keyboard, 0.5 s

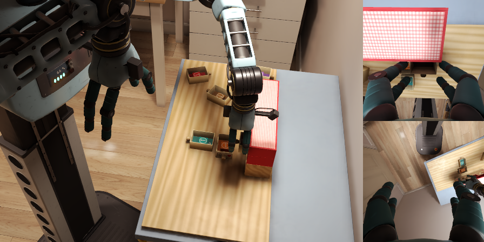R -111 561 541, 0 100 0, 53 0 85, 112, tips 19 -66 131, 19 66 131, -19 66 131, -19 -66 131. L 155 931 770, 2 100 2, -17 2 -99, 59, tips 18 37 131, 19 -38 131, -19 -35 131, -19 35 131. Base. Camera 1873, 0 74 67, 100 1 0

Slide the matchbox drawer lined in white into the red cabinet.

L> a32 f4 w13 k2 l5 x1
